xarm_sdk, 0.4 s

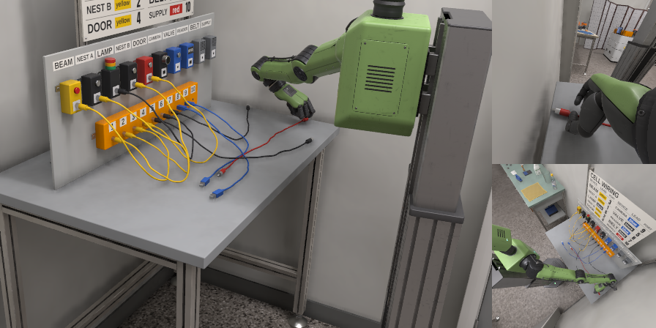R 285 -648 18, -27 -33 -91, -87 49 8, 7, tips 18 32 105, 18 63 106, 6 44 73, -10 40 65. Base. Camera 42 1294 676, 20 -89 -40, -97 -24 6
arm.set_servo_cartesian([285.1, -648.3, 18.5, 175.1, -24.5, -117.4])
arm.set_gripper_position(59)
arm.move_thumb(17.6, 31.5, 105.3)
arm.move_index(18.0, 62.6, 106.1)
arm.move_middle(6.5, 43.7, 73.1)
arm.move_ring(-10.1, 40.3, 65.0)
base.move(0.0, 0.0, 0.0)

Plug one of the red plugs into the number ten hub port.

arm.set_servo_cartesian([280.3, -662.3, -1.0, 176.9, -27.6, -113.7])
arm.set_gripper_position(13)
arm.move_thumb(18.1, 33.8, 104.4)
arm.move_index(18.1, 60.4, 105.7)
arm.move_ring(-10.0, 40.2, 65.0)
